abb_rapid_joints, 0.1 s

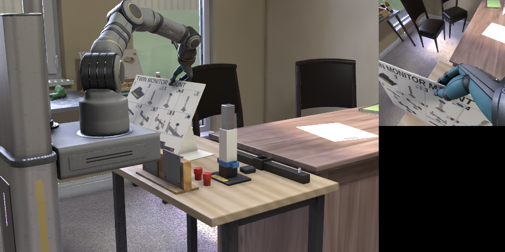R joints -52 53 -39 66 64 58 14, 511 383 249, -47 56 -69, 86 11 -50, 1, tips 12 31 105, 19 44 105, 5 44 105. Torso joints 588. Base. Camera -488 -1258 514, 53 82 -22, 84 -55 -2
MoveAbsJ [-51.7,52.8,-38.9,65.9,64.5,58.3,14.2], vmax, fine, tool0;
g_MoveTo 0.6;
Set_thumb [12.2,31.0,104.5];
Set_index [19.3,44.2,104.9];
Set_middle [5.2,44.1,105.3];
Set_torso [588.4];
Set_base [0.0,0.0,0.0];

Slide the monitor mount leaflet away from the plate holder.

MoveAbsJ [-49.9,52.6,-39.3,64.1,63.8,60.5,14.5], vmax, fine, tool0;
g_MoveTo 3.0;
Set_thumb [12.6,30.1,104.0];
Set_index [19.2,46.8,104.9];
Set_middle [5.2,46.7,105.3];
Set_base [0.2,-0.3,0.0];
